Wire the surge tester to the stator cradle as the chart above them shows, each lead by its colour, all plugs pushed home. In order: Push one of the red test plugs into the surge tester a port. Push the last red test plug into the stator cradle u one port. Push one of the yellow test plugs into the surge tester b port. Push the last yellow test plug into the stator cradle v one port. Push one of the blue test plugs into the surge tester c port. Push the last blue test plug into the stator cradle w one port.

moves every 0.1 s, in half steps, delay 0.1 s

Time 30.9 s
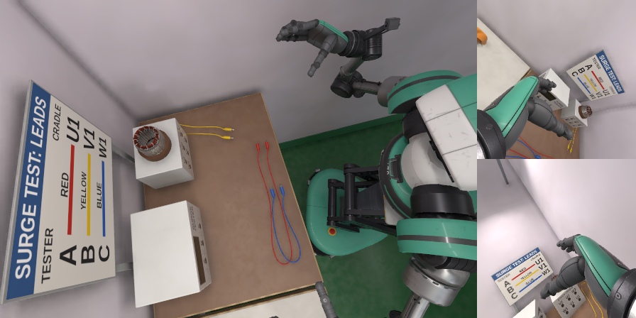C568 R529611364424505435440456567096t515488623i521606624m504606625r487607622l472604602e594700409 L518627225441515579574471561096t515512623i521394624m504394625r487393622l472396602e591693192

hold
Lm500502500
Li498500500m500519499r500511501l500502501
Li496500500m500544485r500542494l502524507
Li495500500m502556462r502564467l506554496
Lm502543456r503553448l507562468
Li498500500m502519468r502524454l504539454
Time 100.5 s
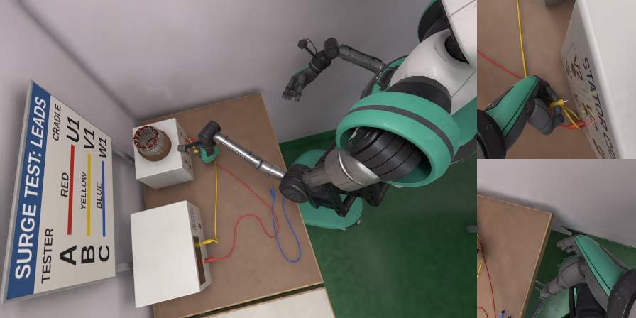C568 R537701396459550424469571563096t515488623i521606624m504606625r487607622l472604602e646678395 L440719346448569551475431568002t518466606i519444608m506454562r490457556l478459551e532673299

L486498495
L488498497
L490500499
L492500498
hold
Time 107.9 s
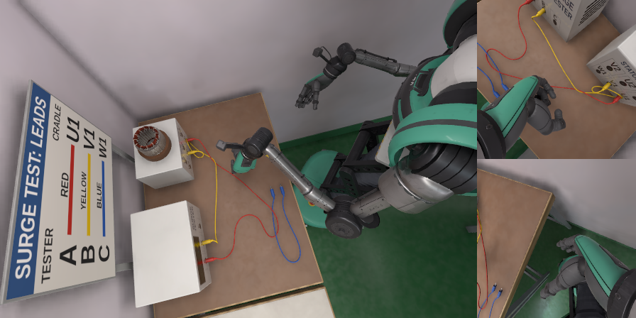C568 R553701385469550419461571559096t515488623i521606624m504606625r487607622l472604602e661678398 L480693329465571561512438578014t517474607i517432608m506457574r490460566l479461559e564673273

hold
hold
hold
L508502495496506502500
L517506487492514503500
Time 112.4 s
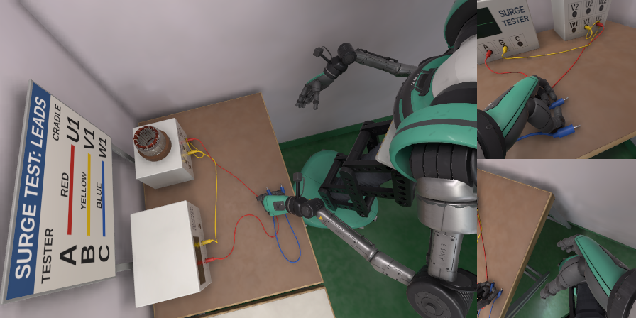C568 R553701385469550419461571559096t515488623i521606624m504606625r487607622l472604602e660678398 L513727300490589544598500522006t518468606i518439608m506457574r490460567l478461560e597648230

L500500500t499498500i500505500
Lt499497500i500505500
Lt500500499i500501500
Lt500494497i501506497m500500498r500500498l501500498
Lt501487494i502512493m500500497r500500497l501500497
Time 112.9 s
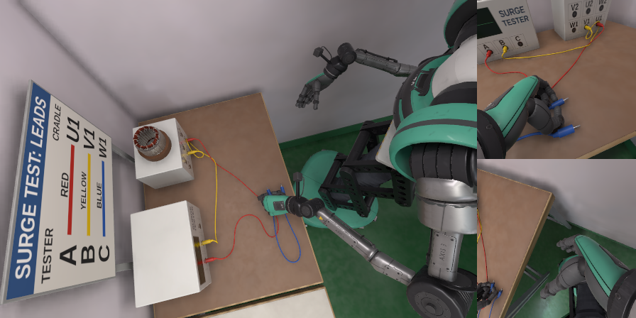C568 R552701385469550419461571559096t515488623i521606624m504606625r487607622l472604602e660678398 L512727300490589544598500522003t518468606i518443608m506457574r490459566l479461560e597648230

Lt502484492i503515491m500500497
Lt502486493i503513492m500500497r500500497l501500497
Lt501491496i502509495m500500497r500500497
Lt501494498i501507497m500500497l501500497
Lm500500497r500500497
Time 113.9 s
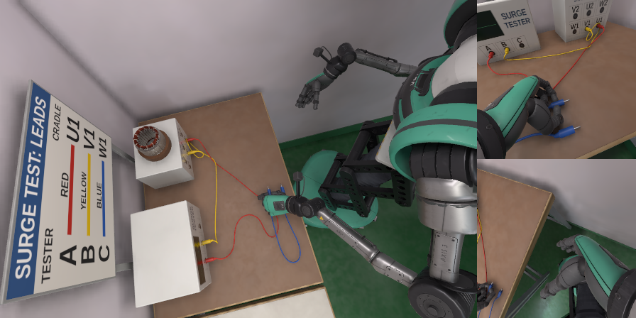C568 R552701385469550419461571559096t515488623i521606624m504606625r487607622l472604602e660678398 L512723299489589544597500524001t517466606i520444608m506457565r490459558l479461553e597646229

L467438481502460496500e515512509
L456442473502446496500t502491496i501509495m500499499r499499499l500499499e510532523
L446456468504438496500t502489495i501511494m500498499e501554540
L441468463504432496500t502488494i501512493e488568553
L437474463504432496500t502486493i501514492r500499499l500499500e471570560
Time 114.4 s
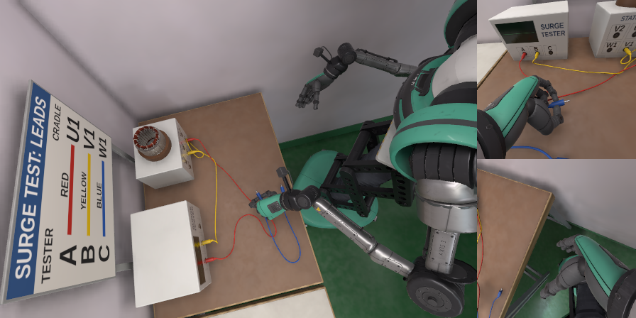C568 R553701385469550419461571559096t515488623i521606624m504606625r487607622l472604602e661678398 L499710291471588537574495568001t517466606i520444608m507455562r490458556l478459551e598656237

L433486461506432496500t503485491i502515490e455568567
L427496458506432496500t503484491e442562574
L419508454504430498500e428554577
L413518451504430500500e418542580
L411526455504436500500e410528577
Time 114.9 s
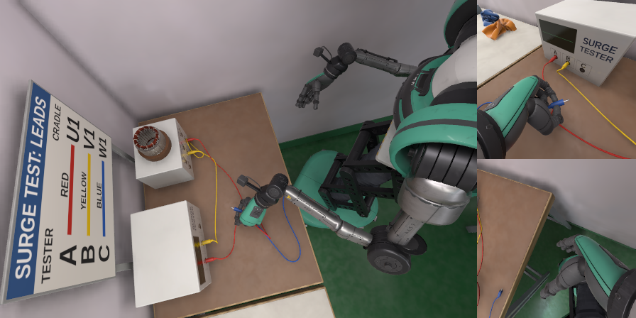C568 R552701385469550419461571559096t515488623i521606624m504606625r487607622l472604602e660678398 L481710280456587521525490596001t517465606i519444608m507455562r490457556l478458551e586669252

L411526459504442500500
L422524468504456500500
L439520479502472500500
L457516487500484502500
L467512491500490502500
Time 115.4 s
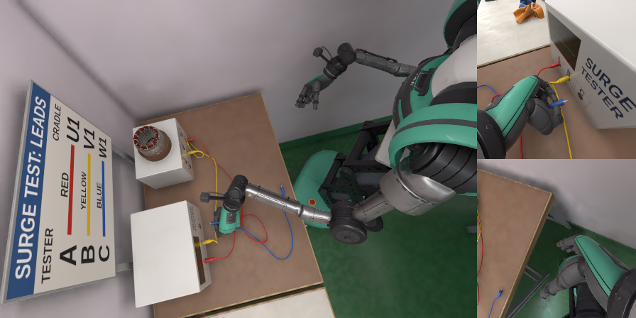C568 R552701385469550419461571559096t515488623i521606624m504606625r487607622l472604602e661678398 L461717271450587504484486598001t517465606i519444608m507455562r490457556l478458551e562672270

L480506496500494500500
Lt502485492
Lt501490495i502510494
Lt501493497i502508496
hold
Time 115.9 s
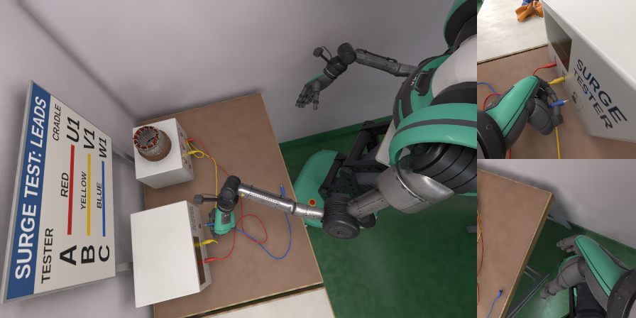C568 R552701385469550419461571559096t515488623i521606624m504606625r487607622l472604602e660678398 L458718270450587503481486597001t516466606i519444608m507455562r490457556l478458551e560671272

Lr500499500
hold
hold
L498500500500496498500
L496498502500492496500
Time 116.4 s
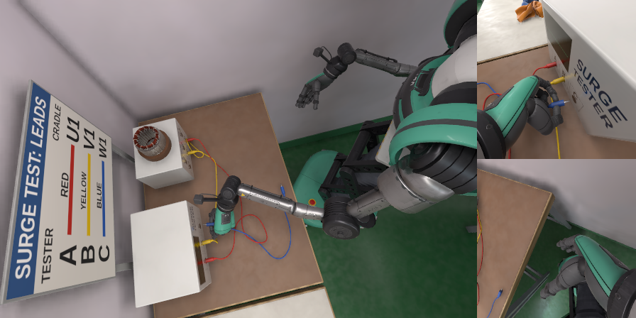C568 R552701385469550419461571559096t515488623i521606624m504606625r487607622l472604602e660678398 L458718270451587502480486597001t516466606i520444609m507455562r490457556l478458551e559671273

L496498504500490494500
L494500504502492494500
L490500501500494496500
L484498497
L484498495500500500500
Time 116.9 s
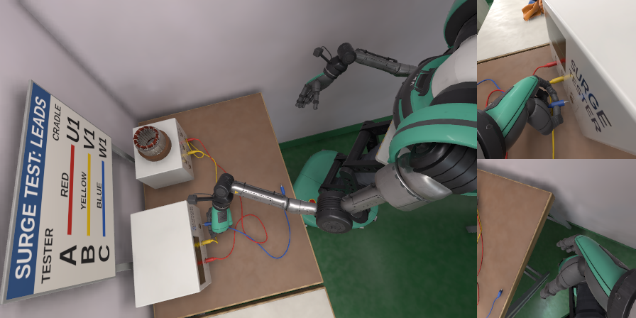C568 R552701385469550419461571559096t515488623i521606624m504606625r487607622l472604602e660678398 L456718270454589500474487596001t516466606i520444609m507455562r490457556l478458551e554669276

L490498497
L492498497t503491495i501509494
Lt503489495i501511493
Lt504488494i501512492
Lt504486493i500514492
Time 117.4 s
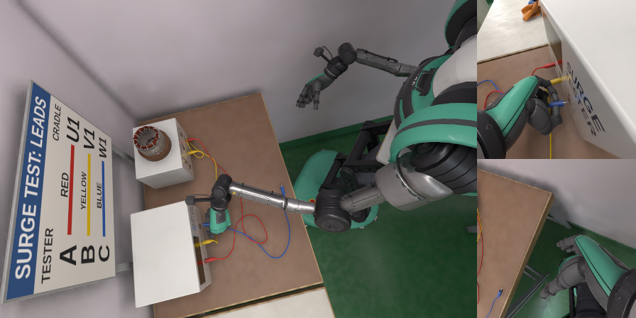C568 R553701385469550419461571559096t515488623i521606624m504606625r487607622l472604602e661678398 L455718270454589500474486596001t515465606i521444608m507455562r490457556l478458551e553669276

Lt505484491i501515490
L498498502t505484491
L502498502
L508500501
L512500501t504487493i503513492
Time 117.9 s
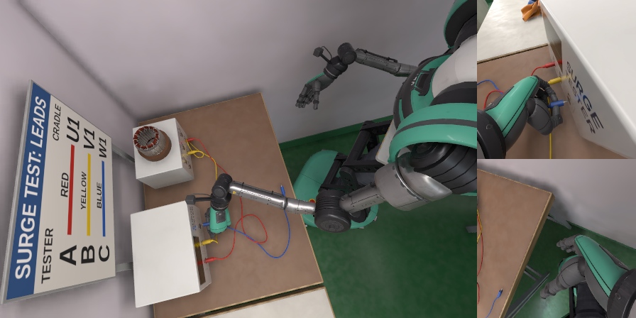C568 R552701385469550419461571559096t515488623i521606624m504606625r487607622l472604602e660678398 L456718270454589500474486596001t516465606i519444608m507455562r490457556l478458551e554669276

L510500503t503491496i502509495r500500499
L506500502t502492497i502508496
hold
hold
L498498500
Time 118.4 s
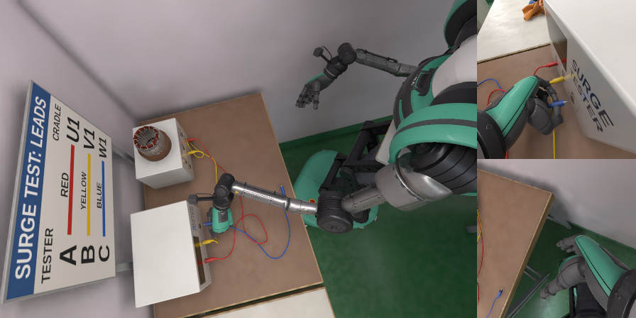C568 R552701385469550419461571559096t515488623i521606624m504606625r487607622l472604602e660678398 L457718271454589500474486596001t516466607i520444609m507455562r490457555l478458551e555670276

L496496500
L492496499
L488498497
L488500497
L490500497
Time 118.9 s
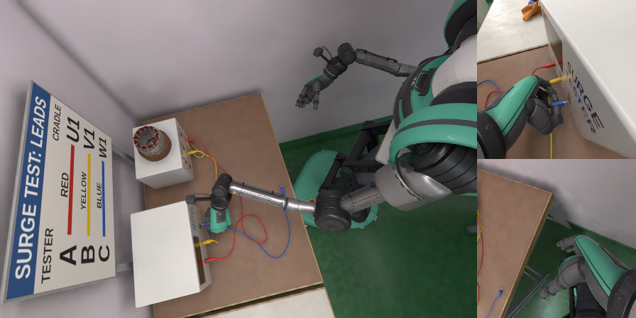C568 R553701385469550419461571559096t515488623i521606624m504606625r487607622l472604602e660678398 L455718270454589500474486596001t516466606i520444608m507455562r490457555l478458551e554669277

Lt503490495i500510494
Lt504489495i501511494
Lt504487494i502512493
Lt505486493i503513492
Lt505484491i501516490
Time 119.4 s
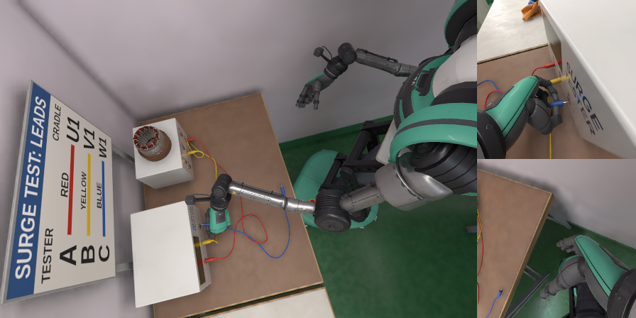C568 R553701385469550419461571559096t515488623i521606624m504606625r487607622l472604602e661678398 L455718270454589500474486596001t515465606i520444608m507455562r490457555l478458551e553669277

L498498500
L504498500
L508500501
L512500503i503514491
L510500503t503489494i502510494
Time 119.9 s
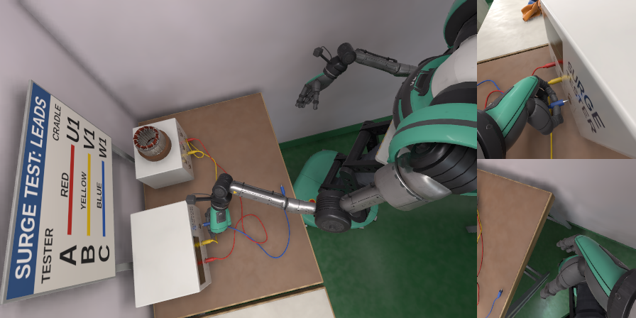C568 R552701385469550419461571559096t515488623i521606624m504606625r487607622l472604602e660678398 L456717271454589500474486596001t517466606i519444608m507455562r490457555l478458551e555670276

Lt502492496i501507496
hold
hold
L500500500
L500502500
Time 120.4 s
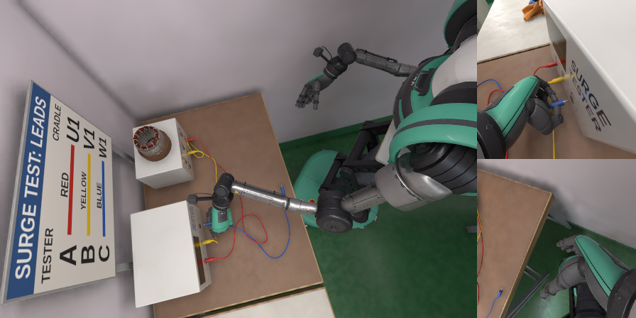C568 R552701385469550419461571559096t515488623i521606624m504606625r487607622l472604602e660678398 L457717271454589500474486596001t517466606i518444608m507455562r490457555l478458551e555670276

L500506500
L494504500
L488502497
L488500495
L490500497
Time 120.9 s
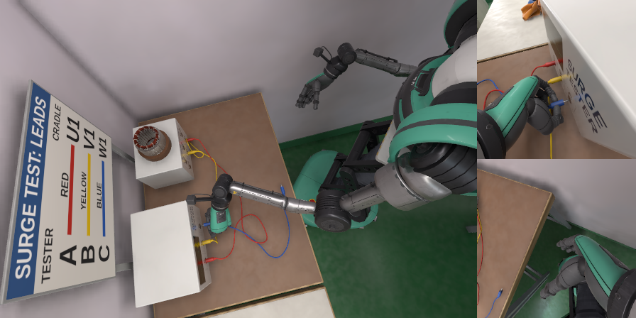C568 R552701385469550419461571559096t515488623i521606624m504606625r487607622l472604602e660678398 L455719270454589500474486596001t517466606i518444608m507455562r490457555l478458551e554669277

hold
hold
L498498500t502491496i502510495
Lt502492497i502508496
Lt502491496i502510495
L494496498500504494500t502486493i503514491m500500501r500500501
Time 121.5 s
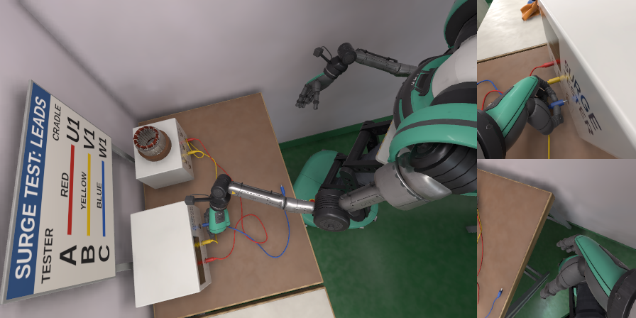C568 R553701385469550419461571559096t515488623i521606624m504606625r487607622l472604602e660678398 L455718270454589500474486596001t517466606i519444609m507455562r490457555l478458551e553669277

L490494495503506488500t503483491i503517489
L484496495t503481489i504518487
L482500497500502496500t504479487i505520485
L480498496t504477486i505522484m500500499r500500499
L476498494t505478486
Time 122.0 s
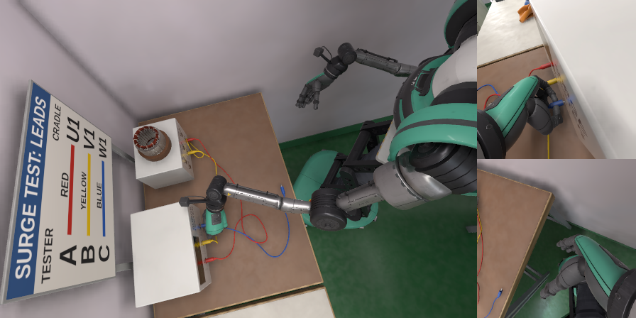C568 R553701385469550419461571559096t515488623i521606624m504606625r487607622l472604602e661678398 L453718269460591502476487596001t516465606i518444608m507455563r490457556l478458551e549667278

L474498494i505522483
L476498494
hold
hold
L486498497e497496492
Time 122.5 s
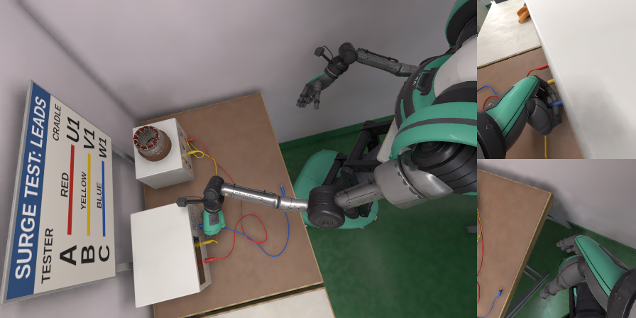C568 R553700386469550419461571559096t515488623i521606624m504606625r487607622l472604602e661678398 L451718269460591502476487596000t514465606i518444608m507455562r490457556l478458551e548666279

L496498498e503500490
L502498500e507502492
L504498500
L504498500
hold
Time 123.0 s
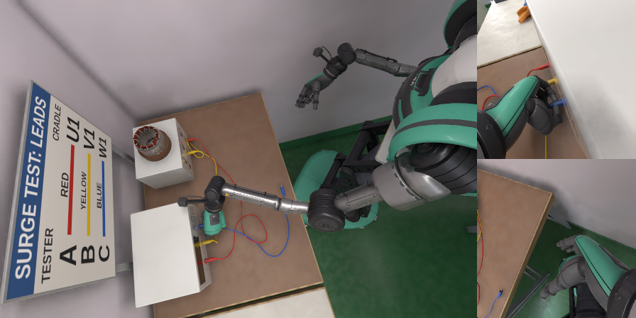C568 R552701385469550419461571559096t515488623i521606624m504606625r487607622l472604602e660678398 L452718269459591502476487596001t516465606i519444609m507455562r490457556l478458551e549666277

hold
Lt503482490i504517489
L500498500t501494497i501506497
Lt500501500i500499500
L500498500t500502500i500499500
Lt500502500i500498500
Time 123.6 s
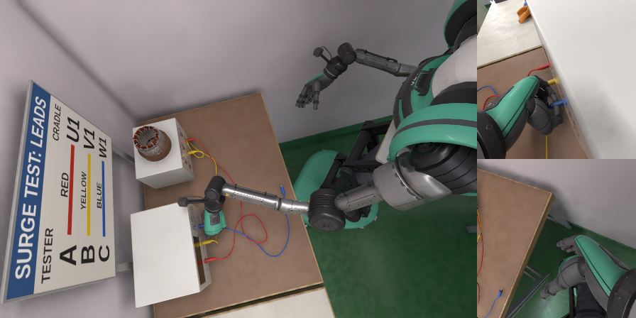C568 R552701385469550419461571559096t515488623i521606624m504606625r487607622l472604602e660678398 L452718269459591502476487596002t516466607i518443609m507455562r490457556l478458551e549666277

Lt500502500i500498499
Lt500506501i499493499m500501502r500501501l500501501
Lt501509500i499490499m500501506r500501502l500500503
Lt501506500r500502506l500501504
Lt501501499i499496499m500500506r500501504l501503504
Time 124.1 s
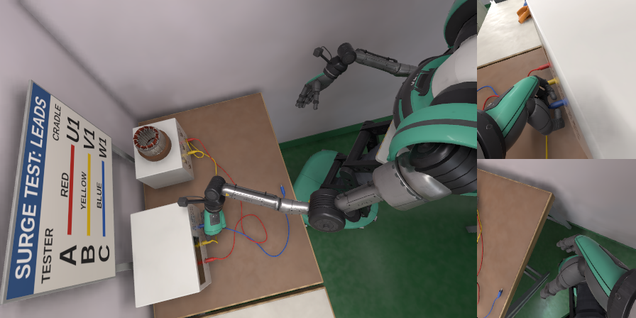C568 R552701385469550419461571559096t515488623i521606624m504606625r487607622l472604602e660678398 L452718269459591502476487596016t516475607i517433608m507456567r490458558l478459554e549666277

Lm500500506r500503504l501502505
Lr500502503l500500503
Lm500501504r500501503l500499503
L502494500r500500502l500500502
L506488500r500500502
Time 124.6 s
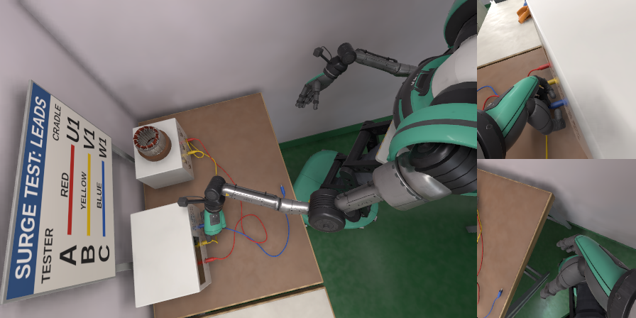C568 R552701385469550419461571559096t515488623i521606624m504606625r487607622l472604602e660678398 L452718269459591502476487596014t517473606i517432607m507457574r490461564l478460559e549666276

L510480499r500500502
L516474501r500499501l501500500
L530462504500502500500r500499501
L547454510500508500500
L569456517498524502500
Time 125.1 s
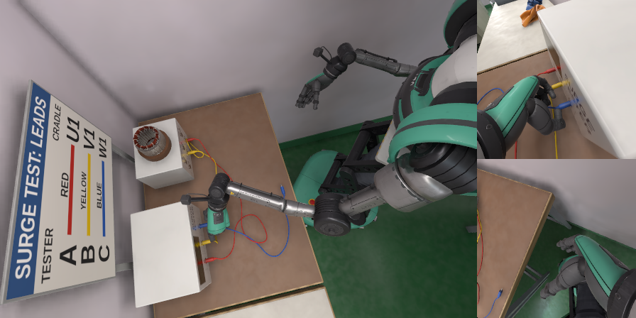C568 R552701385469550419461571559096t515488623i521606624m504606625r487607622l472604602e660678398 L459709270459591503479487597014t517473606i517432607m507457574r490460566l479461559e555669272

L584462526496540502500
L590470531496554502500
L590480533496562504500e602494420
L590488535496566504500e603478416
L591496537496566504500e604466422
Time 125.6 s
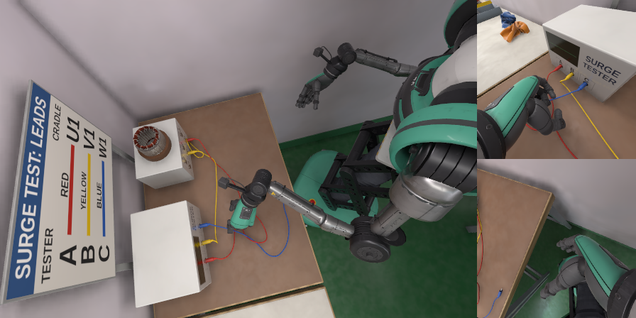C568 R553701385469550419461571559096t515488623i521606624m504606625r487607622l472604602e660678398 L482702279462590519527491596014t517473606i517432607m507457574r490460566l479461559e581670254

L593504537496566504500e606454428
L595512539498566506500e603440432
L597522541498566506500e595428437
L601530542500566506500e584418444
L599542542500562506500e572420455
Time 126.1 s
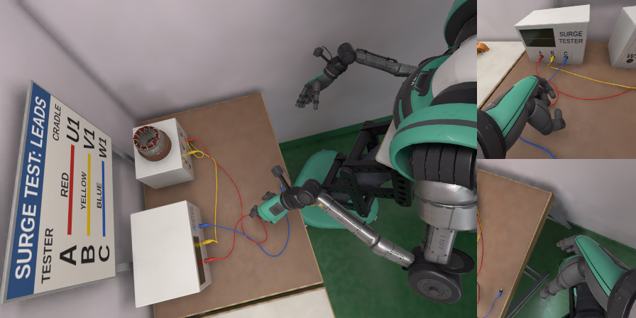C568 R553701385469550419461571559096t515488623i521606624m504606625r487607622l472604602e660678398 L508706290475590536578496563014t517473606i517432607m507457574r490460566l479461559e607653236

L595552539502558506500
L582550532502548504500
L568546525502538502500
L549534520502528502500
L531524512502518502500
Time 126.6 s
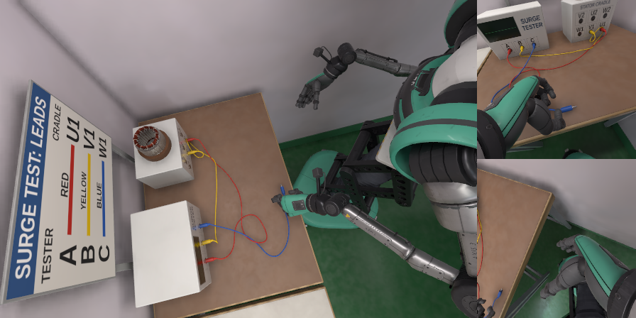C568 R552701385469550419461571559096t515488623i521606624m504606625r487607622l472604602e661678398 L529718299489589544597500526014t517473606i517432607m507457574r490460566l479461559e616641232

L517512507500510502500
L506504502
hold
hold
hold
L487506507
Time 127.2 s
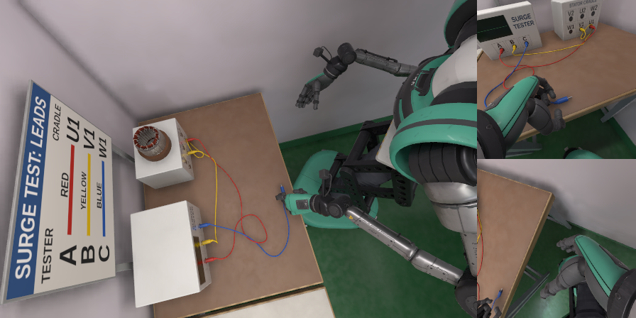C568 R552701385469550419461571559096t515488623i521606624m504606625r487607622l472604602e661678398 L531719299490589544598500522014t517473606i517432607m507457574r490460566l479461559e617641232

L477514514
L477520516e468526502
L481522513e472522502
L489522509e485518507
L496520504e497514508
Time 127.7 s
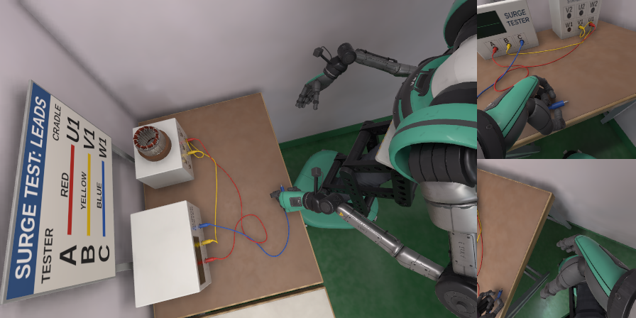C568 R552701385469550419461571559096t515488623i521606624m504606625r487607622l472604602e660678398 L526725303490589544598500522014t517473606i517432607m507457574r490460566l479461559e611647233

L500516500e502510506
L500510498e502506504
L500504500e502502502
Le502500502
hold
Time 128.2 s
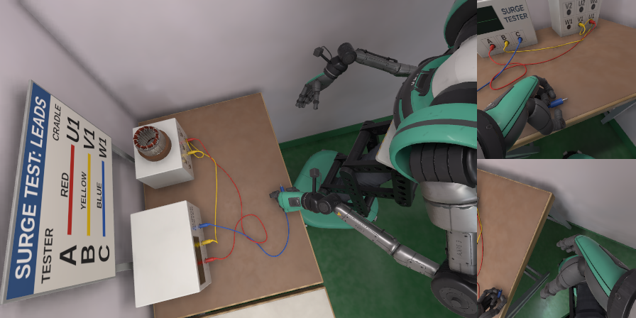C568 R552701385469550419461571559096t515488623i521606624m504606625r487607622l472604602e660678398 L526727303490589544598500522014t517473606i517432607m507457574r490460566l479461559e611648234

Lt500498501i500502501
Lt501496501i501504501
Li501505500
Lt500496500i500505500
Li500505500
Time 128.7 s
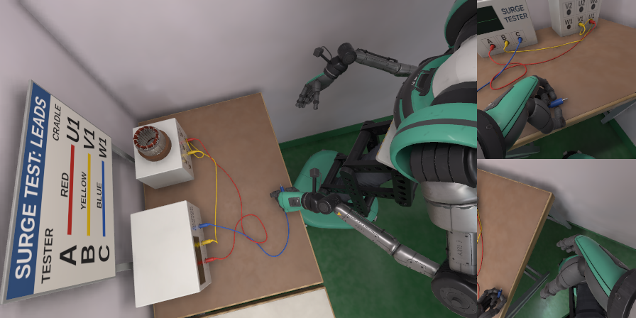C568 R553701385469550419461571559096t515488623i521606624m504606625r487607622l472604602e661678398 L526727303490589544598500522009t518471607i518437608m507457574r490460566l479461559e611648234

Li500505500
Lt500498500i501505500
Lt500497500i501505500
Lt500496500i501505500
L500500500i499500500
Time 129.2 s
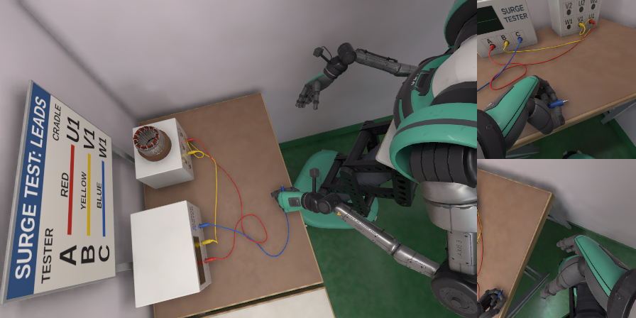C568 R553701385469550419461571559096t515488623i521606624m504606625r487607622l472604602e661678398 L526727303490589544598500522003t518468607i519443608m507457574r490460566l479461559e611648234

Lt500497498i500503498
Lt501491495i502509494m500500498r500499498l500500498
Lt501489494i503512493m500500497r500500497
Lt500494497i501508496m500500497l501500497
Li499507497m500500497r500500497
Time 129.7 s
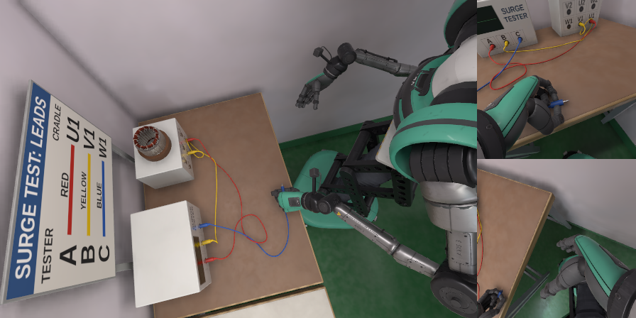C568 R552701385469550419461571559096t515488623i521606624m504606625r487607622l472604602e661678398 L526727303490589544598500522001t518466606i523444607m507457572r490460563l479460557e611648234

L500500500m500500497r500500497l501500498
Lt501493497m500500497l500500498
Li502508496m500500497r500500497l500500498
L500496498
L500490500m500500497r499500497l500500498
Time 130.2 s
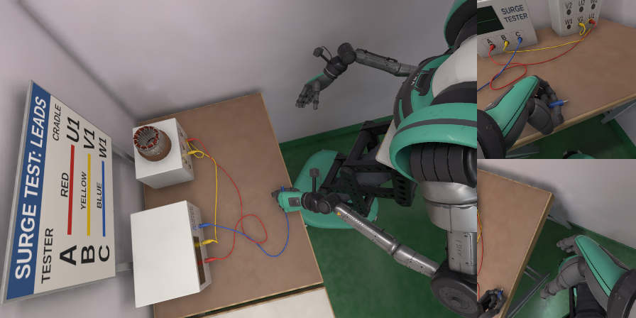C568 R552701385469550419461571559096t515488623i521606624m504606625r487607622l472604602e661678398 L526727303490589544598500522001t518466606i519444608m507457567r491460560l479460554e611648234

L496482502500498498500
L492476503502494496500m500500497r500499498l500499498
L475460512505480490500
L456444519507466484500
L438444527511454481500t501491496i501509496m500499499r499499499l500499499
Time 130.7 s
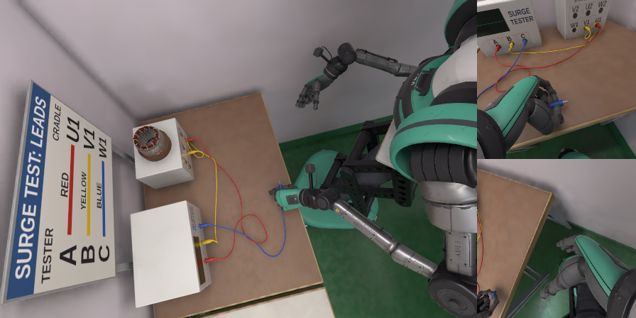C568 R553701385469550419461571559096t515488623i521606624m504606625r487607622l472604602e661678398 L520718305489588546593493536001t518466606i520444608m507457564r491459557l479459552e608651235

L423456532516446477500t501490495i501511495
L417468538518442475500t501488494i501512493m500498499r499499499e432592583
L415476538520440477500t501486493i500513492r500498499e422584596
L413482538520438479500t502485491i501515490e420572606
L409484539522440480500t502484491e415556614
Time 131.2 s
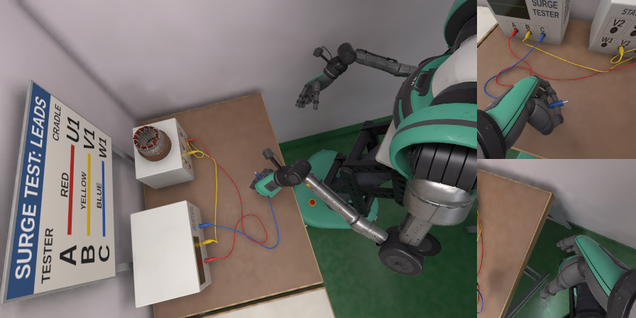C568 R552701385469550419461571559096t515488623i521606624m504606625r487607622l472604602e661678398 L498709315479583552557467575001t517466607i519444608m507455563r490457556l478459551e590672257

L402494545525440484500e413538618
L394504548527440488500e415522618
L390514552527442492500e416504608
L390518550527444494500e409486585
L395520542524446496500e413474564
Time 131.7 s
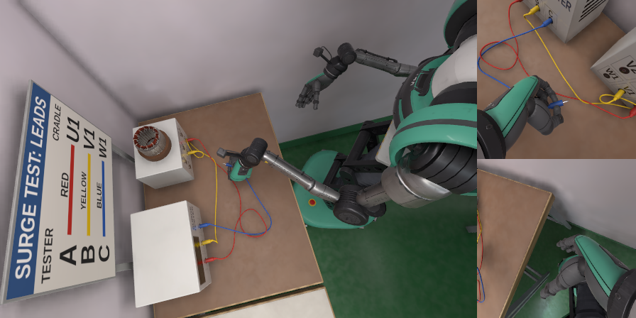C568 R552701385469550419461571559096t515488623i521606624m504606625r487607622l472604602e661678398 L472711327461573555512444582001t517466606i519445608m507455563r490457556l478459551e572678282

L400522528522452500500e418466548
L417522512518464501500e437468535
L438518497512476501500e456474525
L456516493508484501500
L467512489504488502500
